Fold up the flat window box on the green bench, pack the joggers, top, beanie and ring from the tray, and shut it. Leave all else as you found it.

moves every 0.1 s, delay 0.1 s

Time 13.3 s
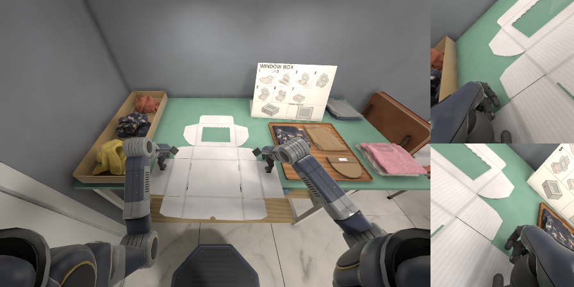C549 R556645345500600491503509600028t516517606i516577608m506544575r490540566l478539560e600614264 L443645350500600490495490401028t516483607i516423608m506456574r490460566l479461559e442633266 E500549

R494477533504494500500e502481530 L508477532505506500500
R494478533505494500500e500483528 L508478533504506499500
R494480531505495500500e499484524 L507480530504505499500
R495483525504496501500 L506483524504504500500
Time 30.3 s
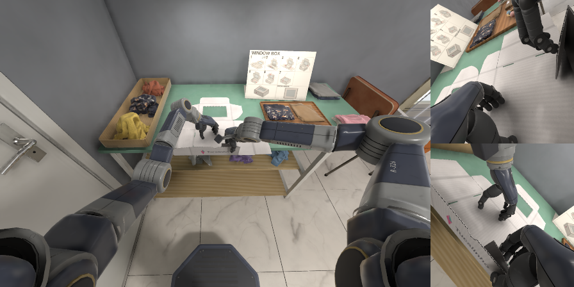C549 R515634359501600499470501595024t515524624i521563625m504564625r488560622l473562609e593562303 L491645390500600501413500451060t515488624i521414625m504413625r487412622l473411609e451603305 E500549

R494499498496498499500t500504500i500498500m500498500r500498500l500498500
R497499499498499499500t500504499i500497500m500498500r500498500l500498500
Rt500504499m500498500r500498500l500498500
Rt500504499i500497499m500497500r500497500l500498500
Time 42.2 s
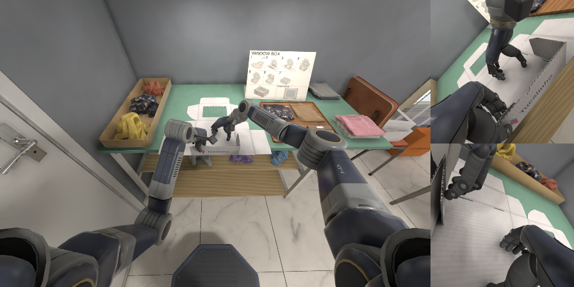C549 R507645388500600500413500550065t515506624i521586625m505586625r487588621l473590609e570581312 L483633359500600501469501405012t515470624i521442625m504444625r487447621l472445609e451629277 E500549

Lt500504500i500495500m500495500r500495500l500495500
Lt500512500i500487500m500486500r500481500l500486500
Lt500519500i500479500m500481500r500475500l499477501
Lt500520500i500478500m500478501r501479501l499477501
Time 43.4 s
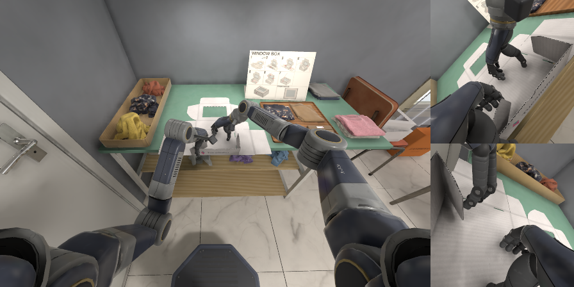C549 R507645388500600500413500550065t515506624i521586625m505586625r487588621l473590609e570581312 L483632358501600502469502405066t515493624i521413625m504413625r487413622l472410609e451629276 E500549

L500479492509501497500
R502506498 L501475493508502497500
R501497498 L502470501503505499500
R502485498 L503468508497509501500
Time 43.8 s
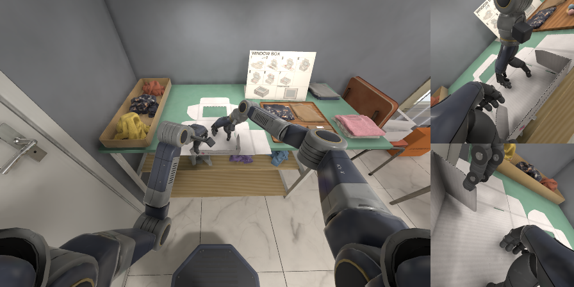C549 R508645387500600500413500550065t515507624i521587625m504587625r487588621l473590609e571581312 L484621357504599512466513407066t515494624i521413625m504413625r487413622l472410609e451629277 E500549

R508471499500503500500t500499500i500501500 L504477506495513502500
R516462498500505500500 L505489499495516503500
R525461496500509500500e527477494 L506495495495516503500
R533465496500512500500e531477490 L506497496496514502500
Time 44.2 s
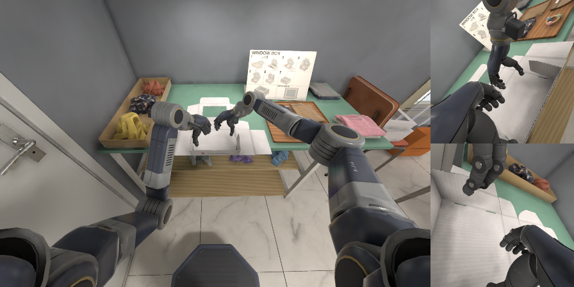C549 R514631387500600500417500556066t515507624i521587625m504587625r487588621l473590609e580573310 L486615357502600504446504416066t515493624i521413625m504413625r487413622l472410609e451622287 E500549

R535470498500512500500e527480490 L504499497497511502500
R531474498500511500500e522484490 L503500498498508501500
R523479498500508500500e516487491 L501499499499505501500
R516484498500506500500e511490493
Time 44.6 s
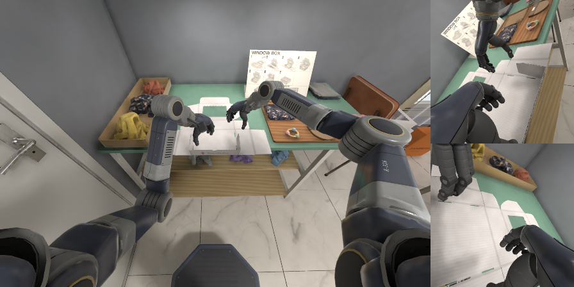C549 R527620386500600500428500569066t515506624i521587625m504587625r487588621l473590609e590565305 L487615356500600500435500424066t515493624i521413625m504413625r487413622l472410609e451620289 E500549

R508491499
R503497499
hold
L500500499
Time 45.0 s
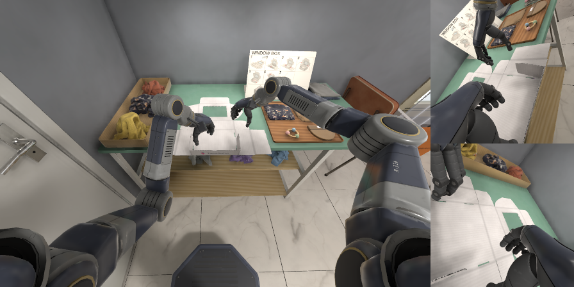C549 R530617386500600500429500571066t515506624i521587625m504587625r487588621l473590609e592563304 L487615356500600500435500424066t515493624i521413625m504413625r487413622l472410609e451620290 E500549

hold
hold
L499500498
R499499498
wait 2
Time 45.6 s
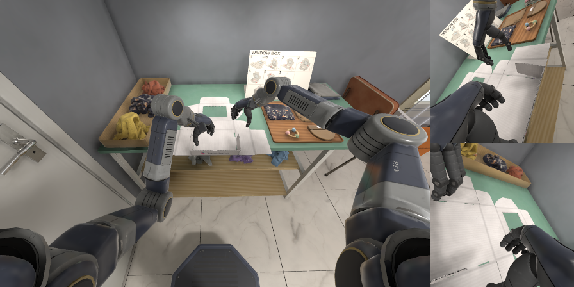C549 R529617386500600500429500571066t515506624i521587625m504587625r487588621l473590609e592563304 L487615356500600500435500424066t515493624i521413625m504413625r487413622l472410609e451620290 E500549

hold
B503500500
B513500501
B526500501
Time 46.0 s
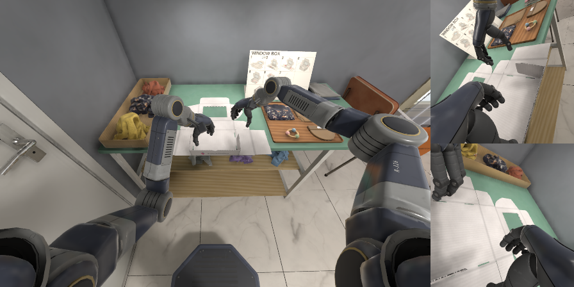C549 R530617386500600500429500571066t515506624i521587625m504587625r487588621l473590609e592563305 L487614357500600501435500424066t515493624i521413625m504413625r487413622l472410609e451620291 E500549

B537500501
B541500501
L500500500 B539500502
B532500502
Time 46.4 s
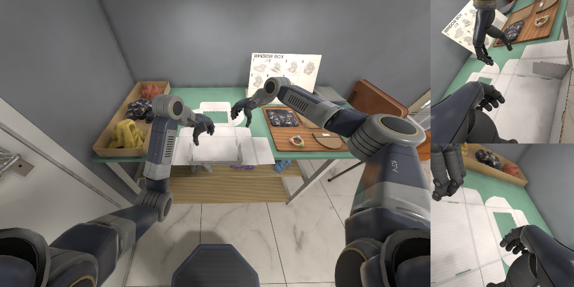C549 R529618385500600499429501571066t515506624i521587625m504587625r487588621l473590609e592563303 L487615356500600500435500424066t515493624i521413625m504413625r487413622l472410609e451620288 E500549

B520500501
hold
hold
hold
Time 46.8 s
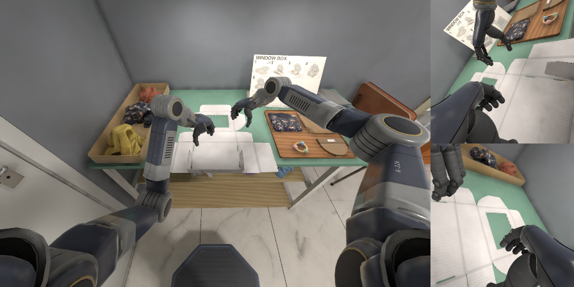C549 R529617385500600500429500571066t515506624i521587625m504587625r487588621l473590609e592563303 L487615355500600500435500424066t515493624i521413625m504413625r487413622l472410609e451620289 E500549

hold
hold
hold
hold
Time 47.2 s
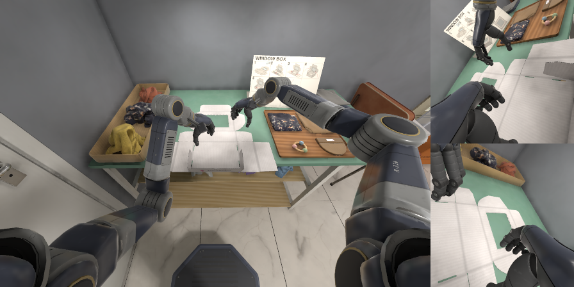C549 R530618386500600500429500571066t515506624i521587625m504587625r487588621l473590609e592563303 L487615356500600500435500424066t515493624i521413625m504413625r487413622l472410609e451620289 E500549

hold
hold
hold
hold
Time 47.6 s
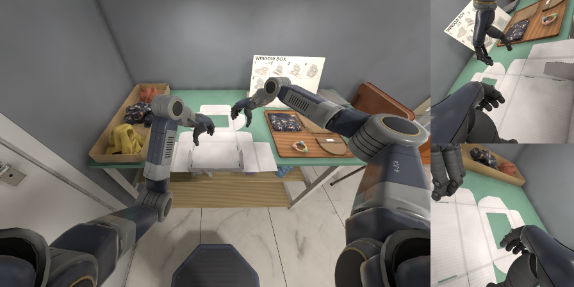C549 R530617386500600500429500571066t515506624i521587625m504587625r487588621l473590609e592563304 L487615356500600500435500424066t515493624i521413625m504413625r487413622l472410609e451620290 E500549

Rt500496501i499504501m500491498r500496500l500499500
Rt500490500i497511500m500474486r500478493l501486502
Rt500485499i495515499m501461465r502457473l505461493
Rt500486498i496513498m502470458r502461455l507451467
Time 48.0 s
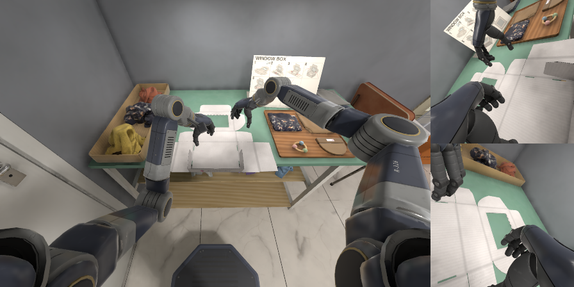C549 R530617386500600500429500571067t515496625i518599625m505557607r487561611l475570610e592563304 L487615356500600500435500424066t515493624i521413625m504413625r487413622l472410609e451620290 E500549

Rr503479456l504469454
Rm501496488r501495474l501492464
Rm500499494l500501486
Rl501500497
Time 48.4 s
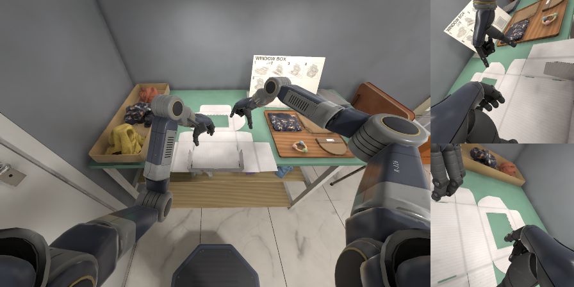C549 R530617386500600500429500571072t515488623i516605624m506543577r490540567l478539563e592563304 L487615356500600500435500424066t515493624i521413625m504413625r487413622l472410609e451620290 E500549

R501501499t500506501i499494501m500500497l501500496 L500500500500501500500
R504505501t500512501i499488501 L501504503500505500500
R507509503t500513501i500488501 L502508507500509500500
R508511505t500511497i500492498 L504513509500512500500
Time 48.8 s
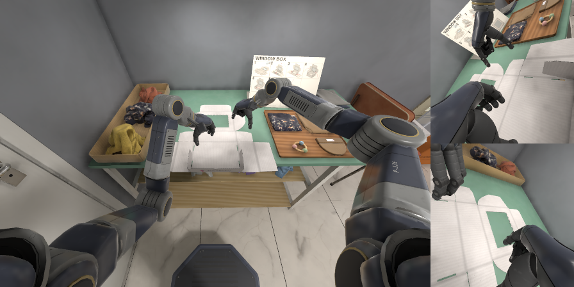C549 R531619387500600500429500571054t515499624i515593626m506543574r490540567l479539560e592565304 L488617358499600500430500429066t515493624i521413625m504413625r487413622l472410609e451620290 E500549

R509513506t500511491i500490488 L506520507500513499500
R511516506t501513483i501488482 L509532498500512499500
R513518506t501510490i501493492 L510540491500509500500
R514519507t500509498i501492498m500500498r500501498l500501499 L508540490501505500500
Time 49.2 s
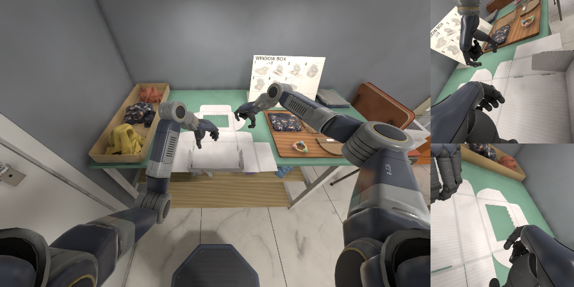C549 R536627390500600500429500571031t516515610i516579611m506543574r490540567l479539560e591570304 L492630358500600499419500442066t515493624i521413625m504413625r487413622l472410609e450623286 E500549

R514519508t499500498i500499498m500501500r500501500l500501500 L504536493501502500500
R514520508500501500500t500506497i501493496m500500499r500500499l500500499 L501530496
R514520508t501513495i502488495m500500497r500500497l500500497e492510502 L500524498
R512520507t500496499i500503498m500500501r500500501l500500501e491509502 L500518499
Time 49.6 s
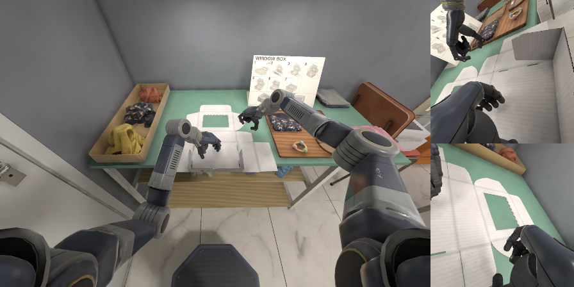C549 R543636394500600499430500571019t516523608i517570608m506544572r490540565l479539558e589575304 L493643356500600500418500443066t515493624i521413625m504413625r487413622l472410609e449628279 E500549

R510518505t500493499i499508499m500500502r500500502 L499512499
R508518504r500500502l500500502
R506517503 L499507499499500500500i499500500
R503516502 L499507499i499500500
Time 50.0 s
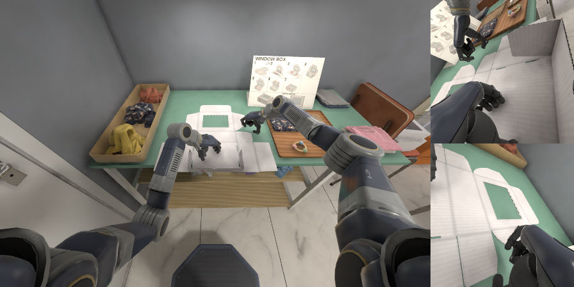C549 R547644396500600500430500571029t516517607i516578607m506544574r490540566l478539560e585580306 L493645357500600501418501443065t515494624i521413625m504414625r487413622l472410609e449628279 E500549

R501513501 Lm500498501
R499511500
R499509499 Lm500497501
R500508499 Lt500499501i499499500
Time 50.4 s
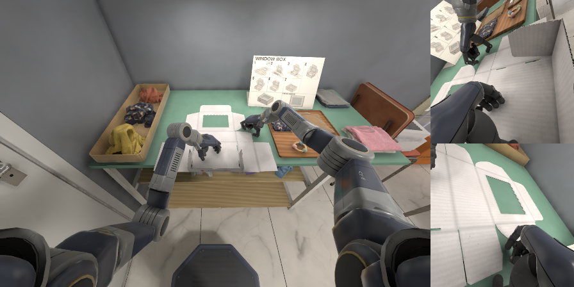C549 R547649396500600500430500571029t516516607i516578607m506544574r490540566l478539560e583583306 L493645357500600501418501443066t515494624i521413625m504414625r487413622l472410609e449628279 E500549

R500506500
hold
Li501500500m500496501
hold
